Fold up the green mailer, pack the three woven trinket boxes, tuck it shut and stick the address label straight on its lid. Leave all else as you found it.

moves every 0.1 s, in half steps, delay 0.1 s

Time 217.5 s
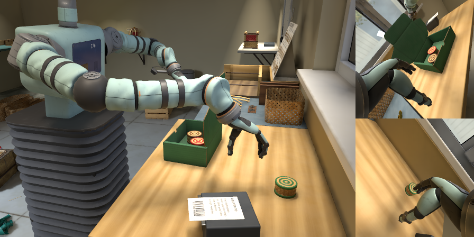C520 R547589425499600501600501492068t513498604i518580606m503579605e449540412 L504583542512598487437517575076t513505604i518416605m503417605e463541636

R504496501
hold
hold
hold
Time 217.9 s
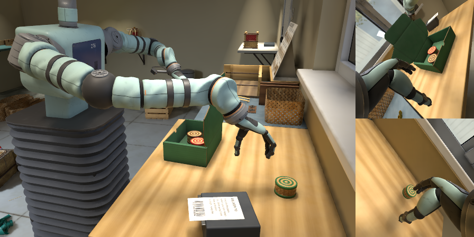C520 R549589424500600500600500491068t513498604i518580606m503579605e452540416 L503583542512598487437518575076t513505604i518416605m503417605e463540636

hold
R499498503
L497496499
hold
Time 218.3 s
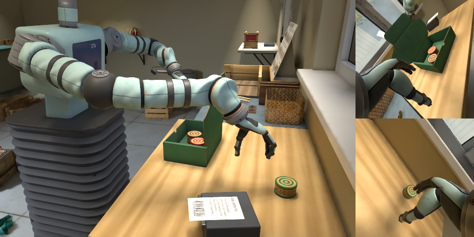C520 R549589425500600500600500491068t513498604i518580606m503579605e453540416 L504583542512598487437518575076t513505604i518416605m503417605e463540636

hold
hold
B504500500
B515500500
R500500500 B530500500
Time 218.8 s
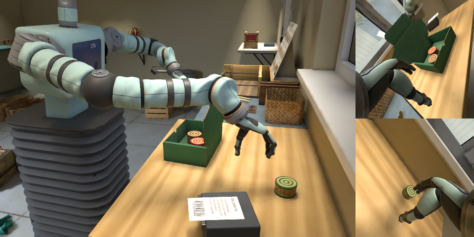C520 R550589425500600500600500491068t513498604i518580606m503579605e453540416 L504583541512598487437518575076t513505604i518416605m503417605e464541636

B540500500
B543500500
B538500499
B527500499
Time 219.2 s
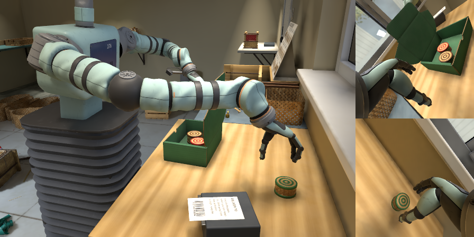C520 R568591420499600500600501491068t513498604i518580606m503579605e469540413 L523584536511599487437517575076t513505604i518416605m503417605e479541632

B511500500
hold
hold
hold
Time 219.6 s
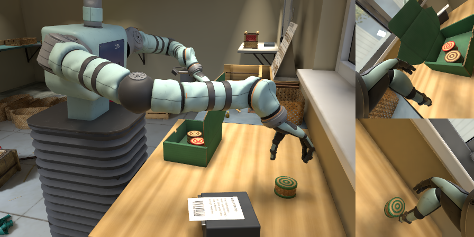C520 R571589419500600500600500491068t513498604i518580606m503579605e474540409 L525583536512598487437518575076t513505604i518416605m503417605e485540631

hold
hold
hold
hold
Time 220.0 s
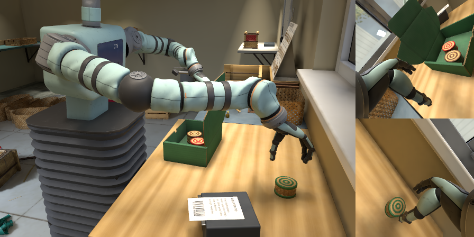C520 R572590419500600500600501491068t513498604i518580606m503579605e475540411 L527584535511598487437517575076t513505604i518416605m503417605e486541630

hold
hold
R497526499t500497500i500503500m500503500
R499554498i500504500m500504500
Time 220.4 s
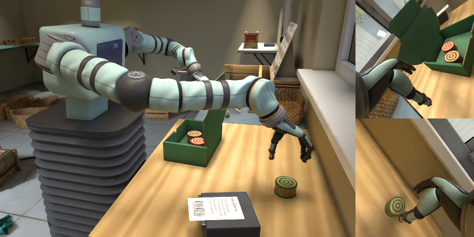C520 R571590419500600500600500491069t513498604i518580606m503580605e475540410 L526583536512598487437518575076t513505604i518416605m503417605e485540630

R499560498500502500500t500497500
R497554499
R496546499
R496540499
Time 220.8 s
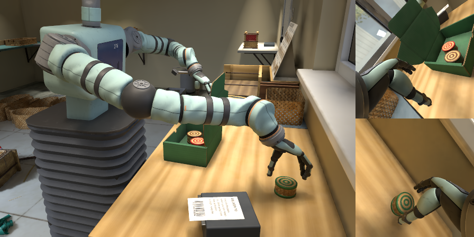C520 R571603418500600500600500491076t513495604i518584606m503583605e475546414 L526583535511598487437517575076t513505604i518416605m503417605e486541630

R496536501
R496534501
R496520501
hold
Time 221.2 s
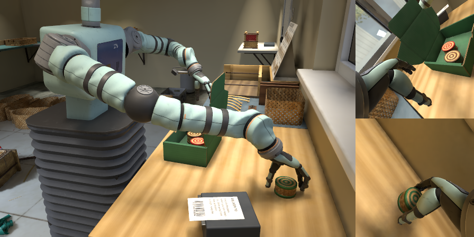C520 R571612418500600500600500491076t513495604i518584606m503583605e476550418 L526583536512598487437518575076t513505604i518416605m503417605e486541630

hold
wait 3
R497494499
hold
hold
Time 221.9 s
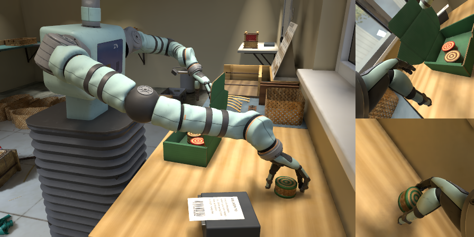C520 R571612418500600500600500490076t513495604i518584606m503583605e476550418 L526583536512598487437518575076t513505604i518416605m503417605e486541630

hold
Rt500505500i500496500m500495500
hold
Rt500505500m500495500
Rt500505500i500497500m500495500
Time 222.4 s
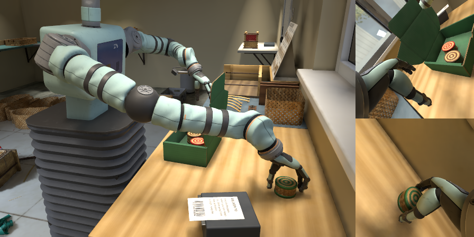C520 R571612418500600500600500490068t513499605i518580606m503579605e476550418 L526583536512598487437518575076t513505604i518416605m503417605e486541630

Rt500505500i500497500m500495500
Rt500505500i500497500m500495500
Rt500505500i500497500m500495500
Rt500505500i500497500m500495500
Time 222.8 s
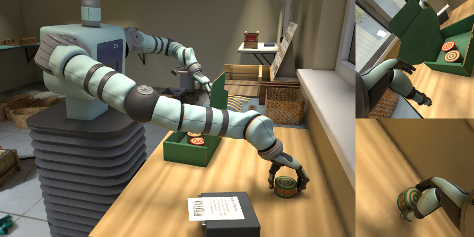C520 R571612418500600500600500490058t513505605i518577606m503574605e476550418 L526583535512598487437518575076t513505604i518416605m503417605e486541630

Rt500501500i500497500m500498500
Rt500499500i500497500m500501500
Ri500497500
Ri500496500
Rt500501500i500501500
Rt500506500i500499500m500498500
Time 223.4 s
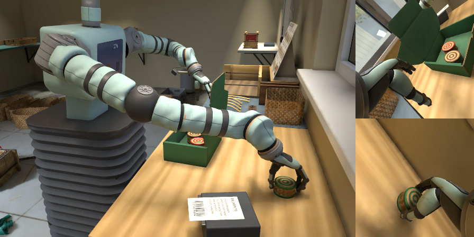C520 R571612418500600500600500490056t513504604i518572606m503573605e476550418 L526583536512598487437518575076t513505604i518416605m503417605e486541630

Rt500511500i500497500m500496500
Rt500512500i500493500
R496484499
R496462499i499492499m500495499
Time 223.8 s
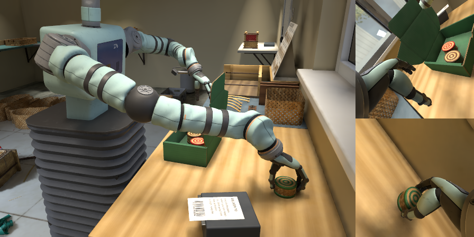C520 R571612418500600500600500490053t513507605i518573606m503572606e476550418 L526583535512598487437518575076t513505604i518416605m503417605e486541630

R496442499
R496430501
R496422499t501511499
R496416499e500460481
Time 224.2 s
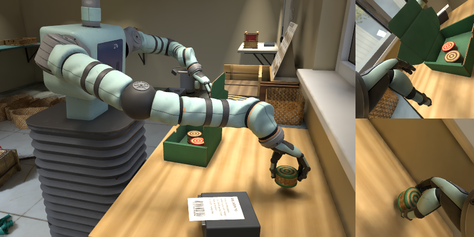C520 R571601418500600500600500490052t513507605i517572605m503571605e475546413 L526583535512598487437518575076t513505604i518416605m503417605e486540630

R496436501e503466489
R496468501
hold
hold
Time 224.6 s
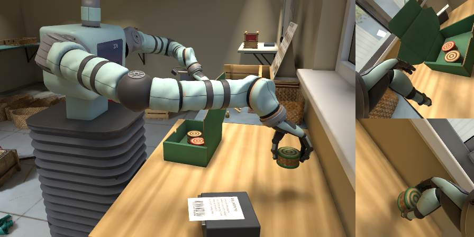C520 R571588418500600500600500490052t513507605i517572605m503571605e475540410 L526583536512598487437518575076t513505604i518416605m503417605e486541630

hold
hold
B499500499
B491504494
B478510486
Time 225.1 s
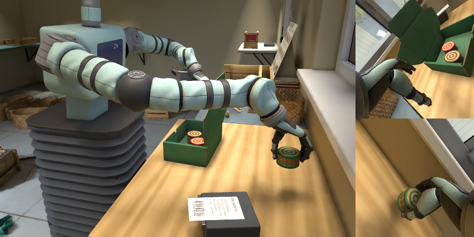C520 R571589418500600500600500490052t513507605i517572605m503571605e474540410 L526583535511598487437518575076t513505604i518416605m503417605e486541630

R491490505 B465515478
B460517474
B462516475
B473511482
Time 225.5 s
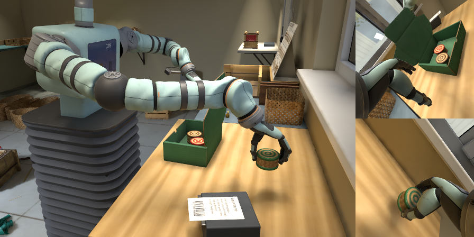C520 R554588418500600500599500484052t513507605i517572605m503571605e456540415 L515583538511598486441518579076t513505604i518416605m503417605e481540635

B488505492
Rt499511499i500494500
hold
hold
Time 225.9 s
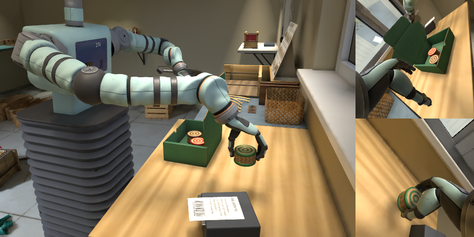C520 R544588419500600500598500481052t513507604i517572605m503571605e448540420 L510583540510598486444518581076t513505604i518416605m503417605e479541637

hold
hold
hold
hold
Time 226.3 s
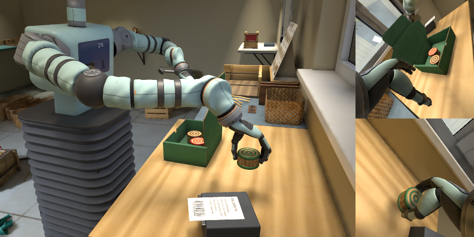C520 R544588418500600500598500481052t512507604i518572605m503572605e447540419 L510583539510598486444518581076t513505604i518416605m503417605e479540637

hold
hold
R455496518
R413494536500498500500t501511499i500493500
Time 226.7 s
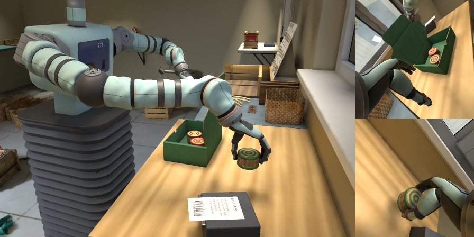C520 R545589418500600500598500481052t512507604i518572605m503572605e448540419 L511583539510598486444517581076t513505604i518416605m503417605e479541637

R398494541500496500500
R399496540
R402500542503496501500
R404500543
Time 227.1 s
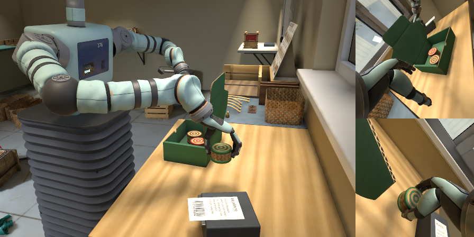C520 R525588427501600499599499483052t512507604i518572605m503572605e432540406 L510583539510598486444518581076t513505604i518416605m503417605e479540637

R404498543501498502500
R403496543501496502500
R407496550
R421498561501496502500
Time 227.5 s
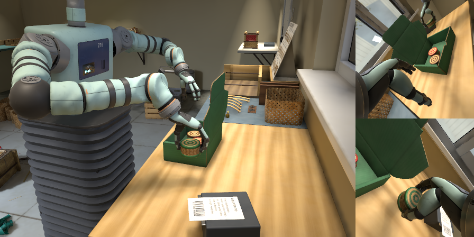C520 R504588436501600500599499485052t512507604i518572605m503572605e418539398 L510583539510598486444518581076t513505604i518416605m503417605e479541637

R455500577501496502500t502511500
R494498592501496502500e557518526
R523498598e580520542
R539498597501498502500e588522552
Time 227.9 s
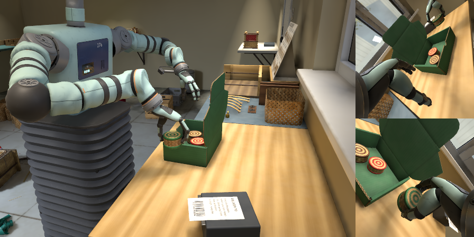C520 R494589452500600500599500488052t513507604i518572605m503571605e420541400 L510583539510598486444517581076t513505604i518416605m503417605e479541637

R543496596502496499500
R538502587
R523526552
R505552517
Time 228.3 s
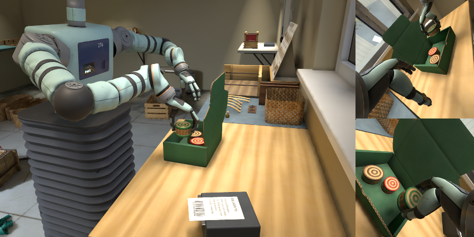C520 R504589473500600500599500490052t514507604i518572605m503571605e438546412 L510583539510598486444517581076t513505604i518416605m503417605e479541637

R496560499
R494558495
R497550499
R498540501
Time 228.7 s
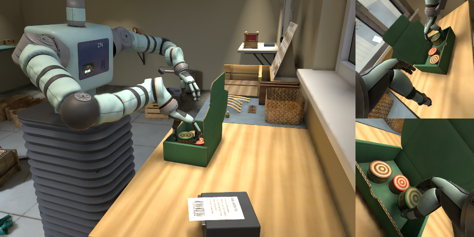C520 R504602475500600500599500490052t514507604i518572605m503571605e438554416 L510583539510598486444518581076t513505604i518416605m503417605e479541637

R497532499
R497526499
R497514499
hold
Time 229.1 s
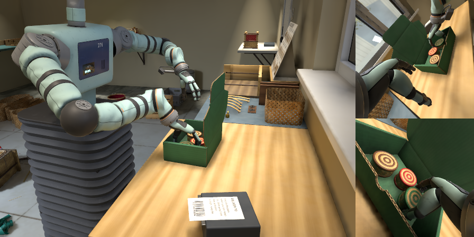C520 R505610475500600500600500490052t514507604i518572605m503571605e436559417 L510583539510598486444518581076t513505604i518416605m503417605e479541637

Rt499511499i499493500
hold
Rt499508500i499495500m501497500
Rt500503500i500498500m500499500
Rt501499500i501500500m500501500
Rt501499500i501501500m500501500
Rt500498500i500502500m500502500
Rt500498500i500503500m500503500
Rt500494500i500506500m500506500
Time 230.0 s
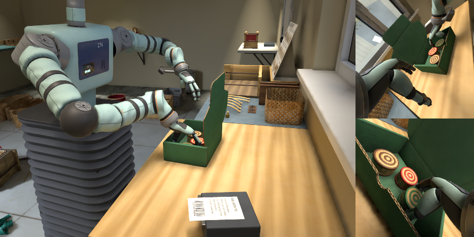C520 R504611475500600501599500490056t514505604i518574605m503573605e436559417 L510583539510598486444518581076t513505604i518416605m503417605e479541637

Ri500505500m500506500
Rt499496500
hold
R498492501
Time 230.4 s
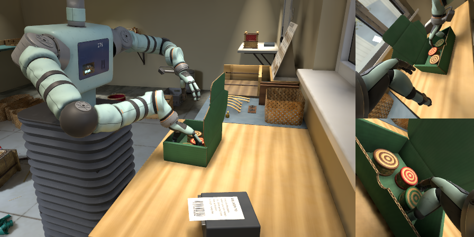C520 R504611475500600501599500490067t514500604i518579605m503579605e436559417 L510583539510598486444518581076t513505604i518416605m503417605e479541637

R498468501
R497442499e513466489
R497432499
R497432499
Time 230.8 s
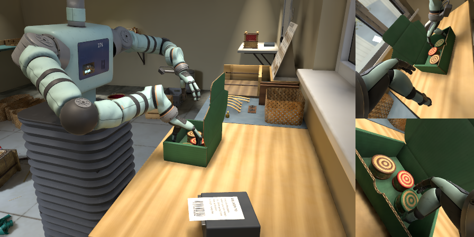C520 R504605475500600501600500490068t513499604i518579605m503580605e437556416 L510583539510598486444518581076t513505604i518416605m503417605e479541637

R497430499
R499434498
R498460501
R498486501
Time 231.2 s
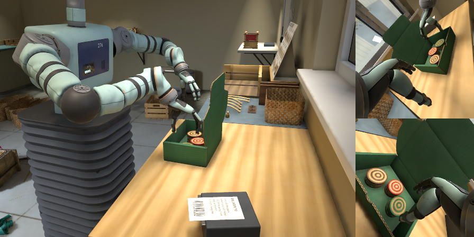C520 R504590475500600501599500490068t513499604i518579605m503580605e440547414 L510583539510598486444518581076t513505604i518416605m503417605e479541637

R497496499
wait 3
R497498499
R497500499
hold
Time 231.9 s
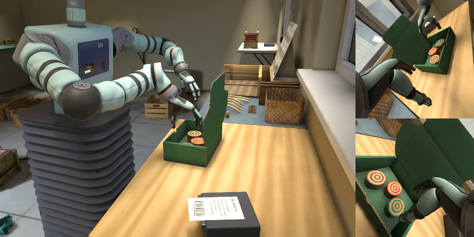C520 R504589475500600501599500490068t513499604i518579605m503580605e440547414 L510583539510598486444518581076t513505604i518416605m503417605e479541637

hold
hold
R485482459520508496500t500506500i500494500m500494500 L518488492487488511500t500494500i500505500m500506500
R472468419539516490500t500512500i500489500m500489500 L539478485473476521500t500489500i500511500m500512500
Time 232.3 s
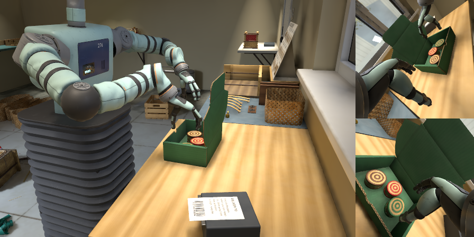C520 R504589474500600503599500489068t513499604i518579605m503580605e440547414 L511583539509598484443518580076t513505605i518417605m503417605e479541637

R467466401546520487500t500513500i500488500m500488500 L542472480467472523500t500489500i500511500m500512500
R467468403549520489500t500512500i500488500m500488500 L541474478467472523500t500490500i500511500m500512500
R474466412549520489500t500511500i500489500m500488500 L543476482468472525500t500489500i500511500m500512500
R483466421546522486500t500502500i499498500m500499500 L545476484468472525500t500489500i500511500m500512500
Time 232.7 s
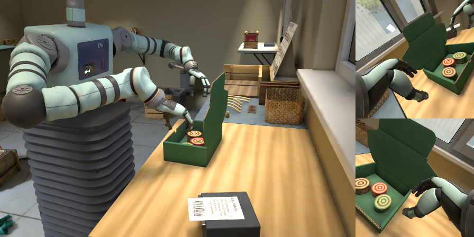C520 R498582454512592536597498474039t513513605i518565605m503565605e415544399 L521578534497592462424523561049t513492605i518430606m503432605e480543636

R500466435543526484500t501512498i499492499m500496499 L546478486467472523500t500490500i500505500m500505500
R517464448541528483500t500501500i500497500m500497500 L543478484467472523500t500497500i500506500m500504500
R533464464538530482500t500501500i500499500m500498500 L543478484469472522500t500497500
R545466475538532480500t500508498i500494498m500496499 L543478484469472522500t500498499i500503499
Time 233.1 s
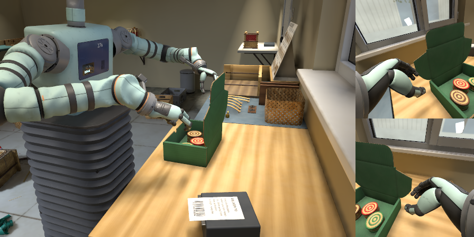C520 R501573442532574560589498455026t513520604i518558605m503560605e399542394 L531573530491579439409519538030t513483605i518439606m503440605e481549633

R551466484535532478500t499500500i500500501m500499500 L543478482467472523500t501490498i500507498m500504499
R551466488531530480500t500505499i500496499m500498499 L541476483467472523500t500498500i499500500m501500500
R529478493521520487500t500496501i500503501m500500501 L541476483467472523500i500499500m500499500
R508492499506508494500 L537480484471474522500i500497501
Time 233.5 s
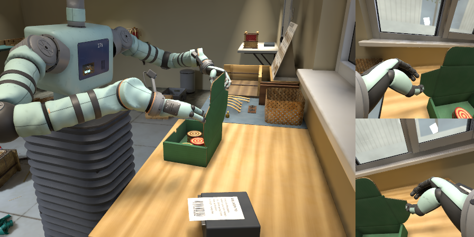C520 R512566438555551566577500436021t513523603i518556605m503558605e401553398 L541568525493560420401507514022t513478604i517443605m504443605e482557627

L522486489483484514500
L505492496495494504500
hold
hold
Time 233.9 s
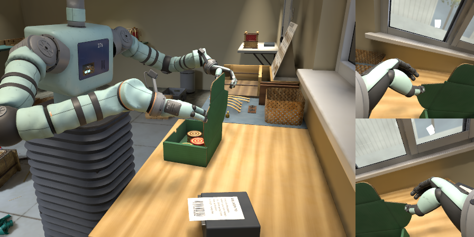C520 R513566438557550566576500435026t513520604i518558605m503558606e401555399 L545565523496550414400499504026t513480605i518441605m503441605e484562622

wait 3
L496496501
R499496503
hold
hold
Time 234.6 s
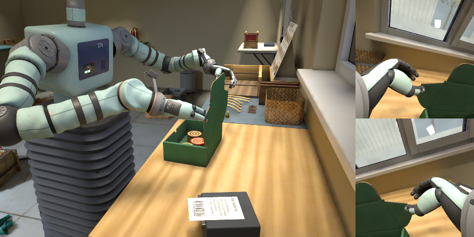C520 R513566438557550566576500435026t513520604i518558605m503558606e401556399 L545565523497550414400500504026t513480605i518441605m503441605e483562622

hold
R506504511 L496506489
R514512523 L496514474499502498500
R515516529 L494516468498504501500
